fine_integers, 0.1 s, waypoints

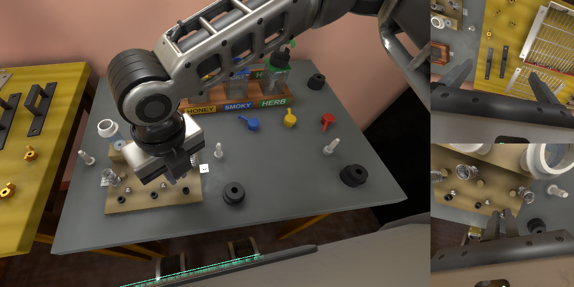R 282 27 863, 0 0 -100, 45 -89 0, 12. L 412 372 1106, 0 0 -100, 0 100 0, 110. Base. Head -11 56. Camera 110 -14 1210, 55 -11 -83, -20 -98 0
28195,2697,86344,-30535,-7234,1,1201,41220,37225,110632,-18,31414,1,11000,0,0,0,-1991,9790

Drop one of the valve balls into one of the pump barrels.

28096,2694,89492,-30536,-7321,29,865,41218,37213,110639,-23,31417,2,11000,-56,-28,3,-1989,9789
